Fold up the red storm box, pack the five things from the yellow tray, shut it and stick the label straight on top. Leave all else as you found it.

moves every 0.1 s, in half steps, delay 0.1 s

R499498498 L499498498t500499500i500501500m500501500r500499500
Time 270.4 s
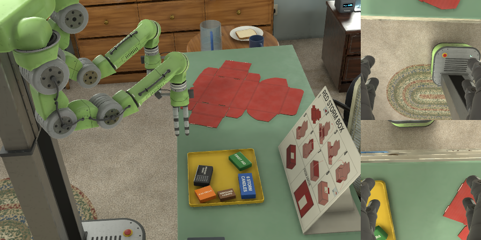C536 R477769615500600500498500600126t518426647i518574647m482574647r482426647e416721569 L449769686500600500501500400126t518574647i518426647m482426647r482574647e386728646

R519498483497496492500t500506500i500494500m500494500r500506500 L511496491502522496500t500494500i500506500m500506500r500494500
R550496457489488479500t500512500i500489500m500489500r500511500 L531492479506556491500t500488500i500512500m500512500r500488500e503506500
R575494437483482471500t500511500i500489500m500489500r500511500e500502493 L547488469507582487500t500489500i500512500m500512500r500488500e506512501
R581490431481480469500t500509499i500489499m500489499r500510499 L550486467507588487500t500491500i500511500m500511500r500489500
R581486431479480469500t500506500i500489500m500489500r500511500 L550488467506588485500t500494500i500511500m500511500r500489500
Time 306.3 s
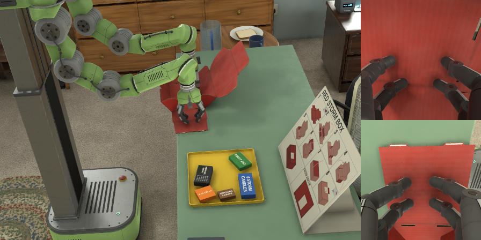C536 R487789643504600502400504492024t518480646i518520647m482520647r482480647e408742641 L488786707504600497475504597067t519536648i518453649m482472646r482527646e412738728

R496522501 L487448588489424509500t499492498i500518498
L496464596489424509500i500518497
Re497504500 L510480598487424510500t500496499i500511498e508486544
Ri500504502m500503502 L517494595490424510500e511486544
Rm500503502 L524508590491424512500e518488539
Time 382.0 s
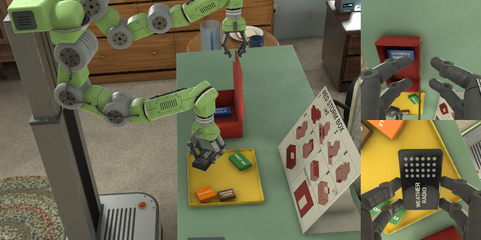C536 R500773570500600500417500556050t518467646i518534646m482533646r482467646e426729584 L533734678499598481600501503026t518521647i518478647m482479646r482521647e460696689

R542470591500562500500
R539474594502558499500
R534478594502558499500
R532482594502558499500
R530486598502558499500
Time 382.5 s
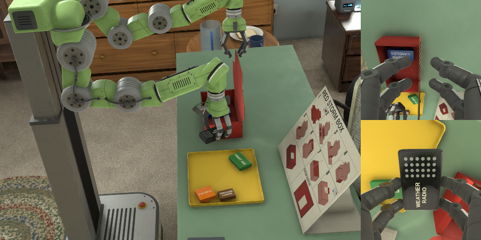C536 R511766593500600500460500592050t518467646i518534646m482533646r482467646e435719591 L533734679499598481600501503026t518521647i518478647m482479646r482521647e460696689

R524492600502550499500
R515498602500538500500
R509504601500520500500
R507514598e523502540 Le503498500
R501542580
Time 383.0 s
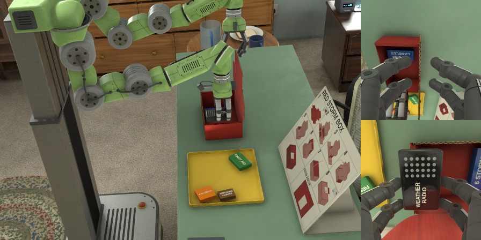C536 R517765619500600499497501600050t518467646i518534646m482533646r482467646e442713601 L533734679499598481600501503026t518521647i518478647m482479646r482521647e460696689

R497568555502500499500
R498578527
R496578505
R498566497
R496552495t500507499i500490498m500490498r500510498
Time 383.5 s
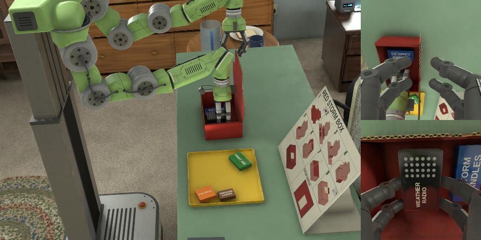C536 R517781633500600499497501600050t518467646i518534646m482533646r482467646e444720606 L533734679499598481600501503026t518521647i518478647m482479646r482521647e460696689

R498528497t500502500i500497500m500497500r500503500
Rt500499500i500501500m500501500r500499500
Rt500499500i500501500m500501500r500499500
Rt500498500i500502500m500502500r500498500
Rt500498500i500502500m500502500r500498500
Rt500495500i500505500m500505500r500494500
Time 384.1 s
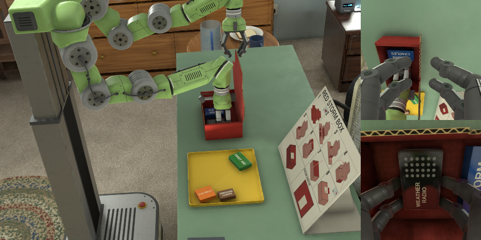C536 R517788632500600500497500600054t518465646i518536646m482535646r482465647e444723606 L533734679499598481600501503026t518521647i518478647m482479646r482521647e460696689

Rt500495500m500505500
Rt500496500
hold
Rt500499500
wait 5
R498500497
hold
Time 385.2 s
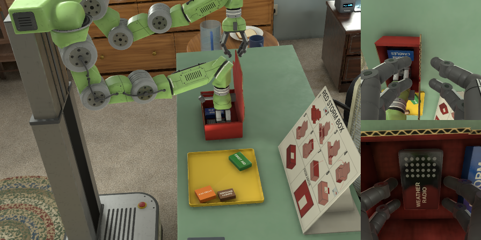C536 R517788632500600500497500600065t518460646i518540646m482540646r482459647e444723606 L533734679499598481600501503026t518521647i518478647m482479646r482521647e460696689

hold
hold
R497462500
R498424497t500499500
R498400491
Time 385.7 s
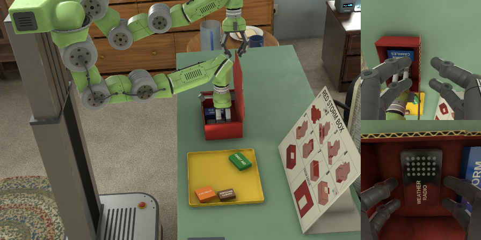C536 R517783632500600500497500600065t518460646i518540646m482540646r482459647e444722606 L533735679499598481600501503026t518521647i518478647m482479646r482521647e460696689

R497406477501504502500i500501500m500501500r500499500
R496422448500522500500
R492448418500540500500
R492474400501554502500
R494488394501562502500
